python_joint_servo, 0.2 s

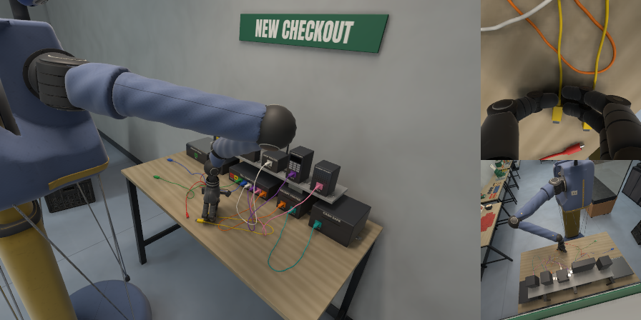R joints 82 58 -121 122 -59 -23 -61, 507 -347 2, 0 0 -100, -87 -49 0, 5, tips 0 -16 159, 15 10 160, -15 14 160. Torso joints 834. Base. Camera -145 -1050 787, 68 58 -45, 67 -74 6
arm.servo_j([1.435, 1.017, -2.118, 2.128, -1.023, -0.405, -1.067])
arm.gripper.move(0.005)
arm.move_thumb(0.000, -0.016, 0.159)
arm.move_index(0.015, 0.010, 0.160)
arm.move_middle(-0.015, 0.014, 0.160)
torso.move(0.834)
base.move(0.000, 0.000, 0.000)

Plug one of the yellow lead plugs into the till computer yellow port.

arm.servo_j([1.434, 1.017, -2.118, 2.127, -1.022, -0.405, -1.067])
arm.move_thumb(0.000, -0.018, 0.159)
arm.move_index(0.015, 0.005, 0.160)
arm.move_middle(-0.015, 0.016, 0.160)
